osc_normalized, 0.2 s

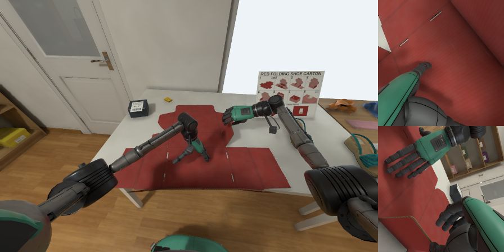R 637 -136 903, 41 26 -87, -21 96 19, 28, tips 15 26 124, 21 69 125, 4 68 125, -13 68 122, -28 71 109. L 459 64 820, -7 48 -88, -18 86 48, 96, tips 65 30 103, 27 -143 97, 5 -159 95, -18 -144 98, -39 -123 85. Base. Head 7 39. Camera 115 11 1357, 72 10 -69, 12 -99 -1

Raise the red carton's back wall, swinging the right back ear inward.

[0.031, 0.001, -0.100, 0.013, 0.000, -0.003, 0.58, 0.000, 0.009, 0.000, 0.000, -0.006, 0.000, 0.000, -0.017, 0.000, 0.000, -0.018, 0.000, 0.000, -0.017, 0.000, 0.000, 0.000, 0.000, 0.000, 0.000, 0.000, -1.00, 0.000, 0.000, 0.000, 0.000, 0.000, 0.000, -0.006, -0.021, -0.027, 0.000, 0.000, 0.000, 0.000, 0.000, 0.000, 0.000, 0.000, 0.000, 0.000, 0.000]
